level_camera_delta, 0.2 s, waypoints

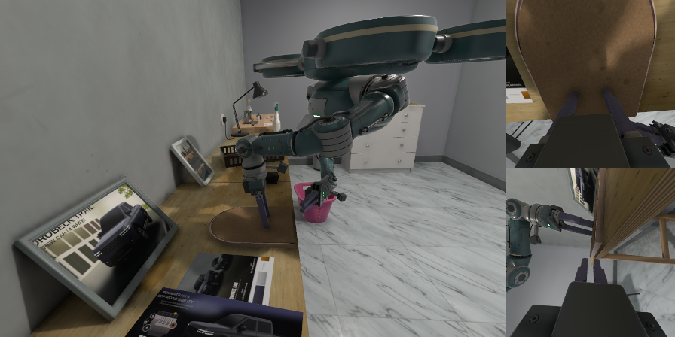R 148 390 727, -59 0 -80, 0 100 0, 10. L 19 380 645, 17 98 -2, 10 0 99, 50. Camera 409, -2 32 95, 100 5 0

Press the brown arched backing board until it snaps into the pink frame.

R500500500 L495502501500500500500
